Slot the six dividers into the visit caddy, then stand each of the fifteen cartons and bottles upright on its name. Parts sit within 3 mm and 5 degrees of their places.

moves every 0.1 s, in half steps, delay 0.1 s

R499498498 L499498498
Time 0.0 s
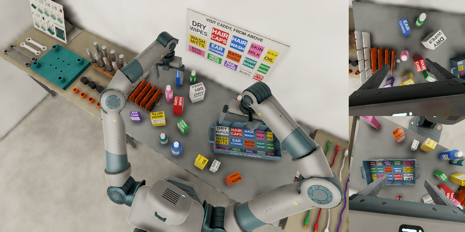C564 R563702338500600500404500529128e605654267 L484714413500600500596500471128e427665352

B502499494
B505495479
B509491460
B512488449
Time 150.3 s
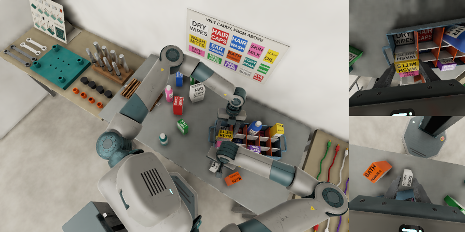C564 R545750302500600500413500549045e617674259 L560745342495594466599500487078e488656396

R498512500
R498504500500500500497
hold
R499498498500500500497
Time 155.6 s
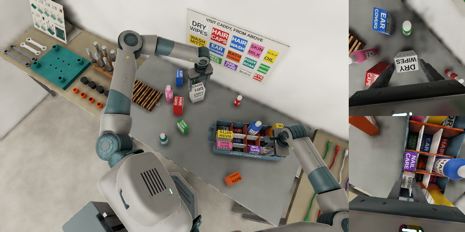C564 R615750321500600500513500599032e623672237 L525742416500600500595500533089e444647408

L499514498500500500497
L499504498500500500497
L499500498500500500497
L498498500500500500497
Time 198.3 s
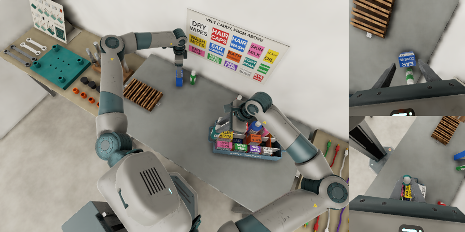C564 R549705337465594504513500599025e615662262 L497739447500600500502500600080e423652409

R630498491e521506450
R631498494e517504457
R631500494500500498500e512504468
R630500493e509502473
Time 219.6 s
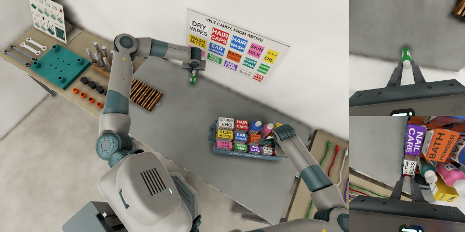C564 R629749320533594496513500599025e623673240 L520743447504594534401500513030e437651409

hold
L499498498502500500497
R499498498
L499498498500500500497
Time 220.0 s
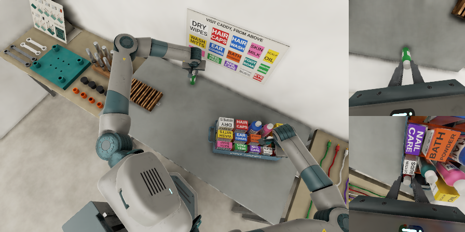C564 R629750320533594495513500599038e623674240 L520743447504594534401500513025e437651409

hold
R499494498 L500494498500500500497
R499474498 L500474498
R499448498 L503450495
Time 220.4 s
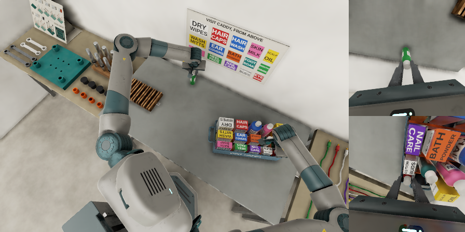C564 R629749320533594495513500599038e623673240 L520743447504594534401500513025e437651409

R494414492 L518424478500508498500
R482392481501500504500 L537412458500516500500
R456392462501500511500e502440468 L562418433500526500500
R433406440502500515540e504450451 L581434415500532500500
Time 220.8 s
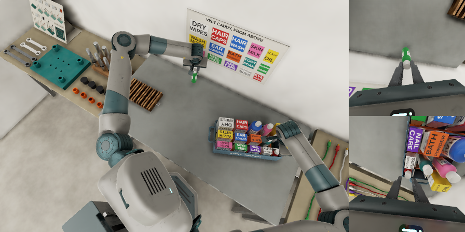C564 R627735318532595496513500599038e623665236 L524731444507594534402500519025e438645408

R416422425501500519540 L592448404500536500500
R407430419503500521528 L595454402500538500500
R404434416502500523500 L593456402500538500500
R402434416502500523500 L593456402500538500500e571476481
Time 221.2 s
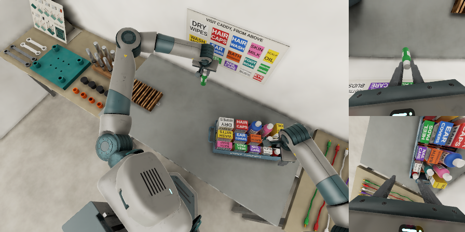C564 R613721306522598498512499599080e624658225 L540722428513594532408500539025e448640406

R402434416500500523500 L593456402500538500500e574474477
R402436416500500523500 L593454402500538500500e575474473
R406444421500502523500 L593454402500538498500e575480473
R415454429501502521500 L593454402500538498500e575482471
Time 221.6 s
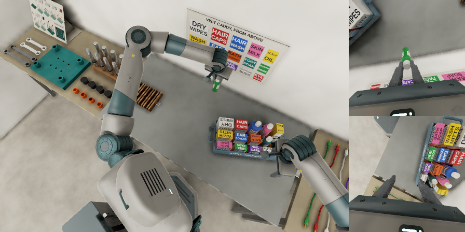C564 R596710292509600500512499599080e623654213 L556715411520594528419499559025e461635401

R435472447500500516500 L593456402499538498500e578484468
R455488466 L591456401498538500500
R476498482499500506500 L591456401500540500500
L590456403500540500500
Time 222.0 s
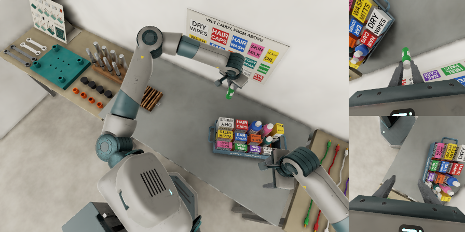C564 R586705283501600500512500599080e623653208 L573707394526594522435500576025e474632395

L590456403500538498500
L591454401499538498500
L589454401500538498500
L589456401500538500500e585498441
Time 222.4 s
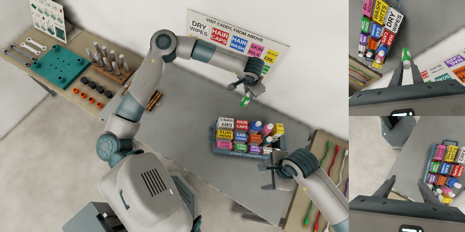C564 R585705282500600500513500599080e623653208 L589700377530594515455500589025e488631387

L591464401500538498500e588502436
L591474399500540498500e587510433
L592490397500540498500
L592500397500540498500
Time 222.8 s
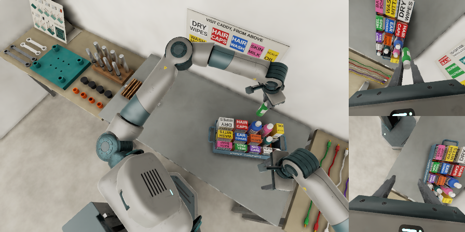C564 R585705282500600500513500599080e623653208 L606694359533594508477500597025e503632376

L591516399499538498500
L586530402499538498500
L575558416500534498500
L561582429500528498500
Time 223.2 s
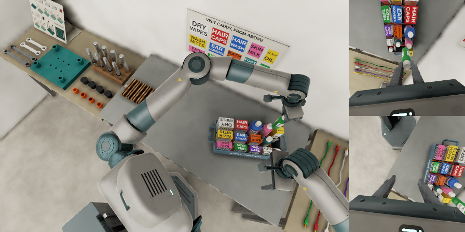C564 R586705282500600500513500599080e623653208 L622698342534594500501500600025e518640363

L541602452500518498500
L524606471500510498500
L510586486500506498500
R496498501 L504562493
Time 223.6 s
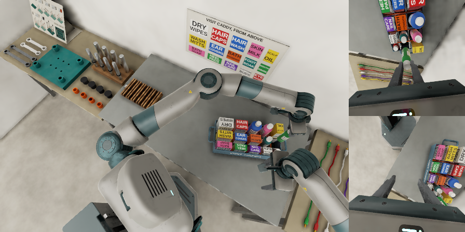C564 R586705282500600500513500599080e623653208 L630715333534594496512500599025e525651358

L499536496
L499520498
L496508499
L496502499
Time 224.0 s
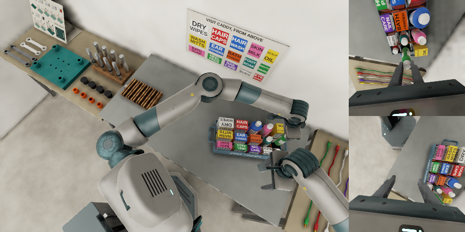C564 R585705282500600500513500599080e623653208 L631722333534594496513500599025e525654358

hold
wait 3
R496498501 L493496502
R495498503
hold
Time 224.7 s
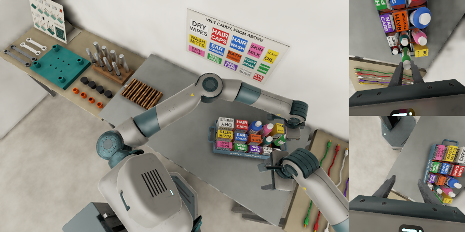C564 R585705282500600500513500599080e623653209 L630723333534594496513500599025e525654359

hold
L496498501
R496498499
hold
L496510501
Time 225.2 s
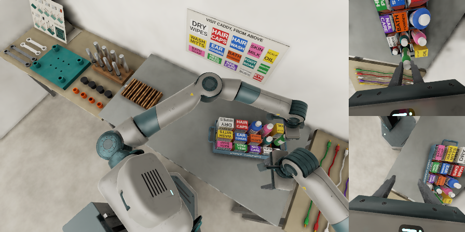C564 R585705282500600500513500599080e623653209 L630723333534594496513500599025e525654359

L494526500
L494552500
L496572501
L496580501
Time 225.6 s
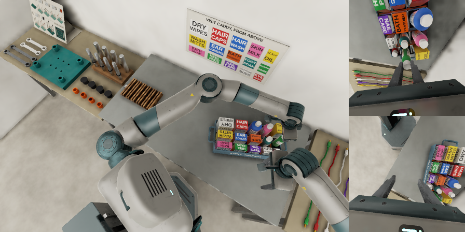C564 R585705282500600500513500599080e623653209 L630731333534594496513500599025e525658360

L496572499
L496552499
L496532499
L496514499
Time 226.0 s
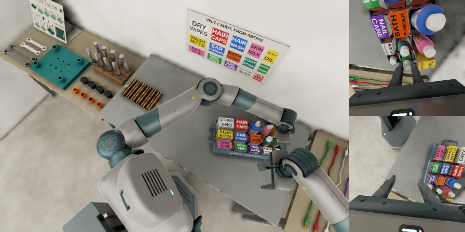C564 R585705283500600500513500599080e623653209 L630742333534594496513500599025e526665360

L496504499500500500513
hold
hold
hold
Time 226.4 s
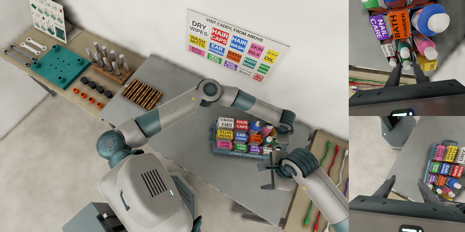C564 R585705282500600500513500599080e623653209 L630743333534594496513500599038e526665360

L496494499
L496478499
L496456501
L496422501
L494394500
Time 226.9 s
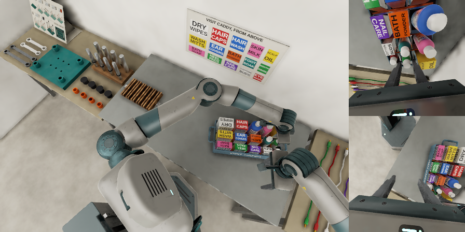C564 R585705283500600500513500599080e623653209 L630738333534594496513500599038e525662360

L480378499500500506500
L458378496500500515540
L426392492504500526540e492424484
L400406487504500534538e492426484
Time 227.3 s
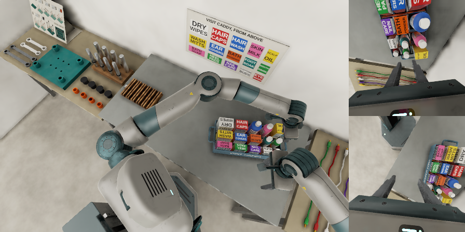C564 R585705282500600500513500599080e623653209 L626718333529596496513500599058e524649359

L388424486504500540500
L391438489504500540500
L414460491504500532500
L440480493502500523500
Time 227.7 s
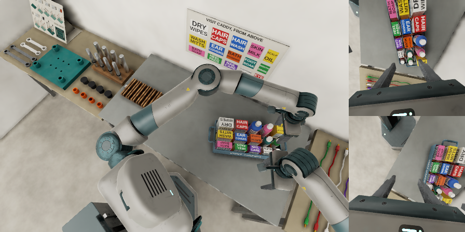C564 R585705282500600500513500599080e623653209 L608705331508600499513500599080e521639358

L464494495
L482498500500500506500
hold
hold
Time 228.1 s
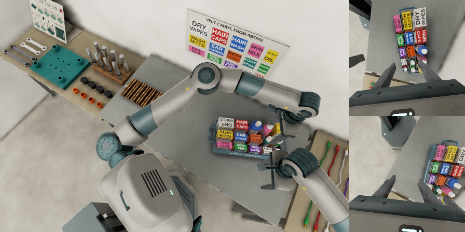C564 R585705283500600500513500599080e623653209 L602704330500600500513500599080e521638357

hold
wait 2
L498500500
hold
hold
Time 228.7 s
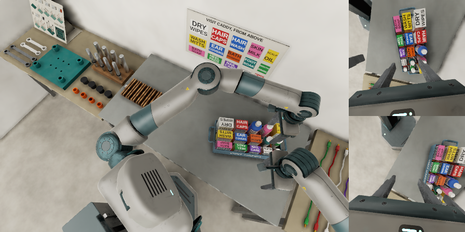C564 R585705283500600500513500599080e623653209 L603704330500600500513500599080e521638357

hold
hold
hold
hold
